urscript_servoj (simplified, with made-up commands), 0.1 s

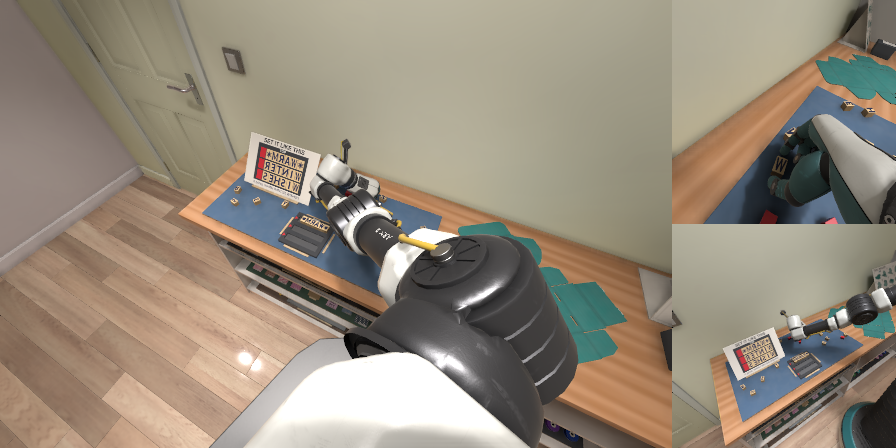R joints 42 25 19 -24 -76 148, 420 -630 33, 20 -35 -91, -87 -50 0, 19, tips 15 23 124, 15 71 125, 6 43 74, -10 40 66, -21 39 59. Torso joints 416. Base. Head -47 52. Camera 46 -60 726, 41 -45 -79, -73 -68 0
servoj([0.7353, 0.4369, 0.3386, -0.4244, -1.3264, 2.5796])
rq_move(205)
set_thumb([0.015, 0.023, 0.124])
set_index([0.015, 0.071, 0.125])
set_middle([0.006, 0.043, 0.074])
set_ring([-0.010, 0.040, 0.066])
set_little([-0.021, 0.039, 0.059])
set_torso([0.416])
set_base([0.000, 0.000, 0.0000])
set_head([-0.8205, 0.9090])

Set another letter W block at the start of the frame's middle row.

servoj([0.7260, 0.4368, 0.3566, -0.4202, -1.3358, 2.5762])
rq_move(215)
set_thumb([0.015, 0.028, 0.124])
set_index([0.015, 0.066, 0.125])
set_middle([0.006, 0.044, 0.073])
set_little([-0.022, 0.040, 0.059])
set_base([0.000, 0.000, 0.0001])
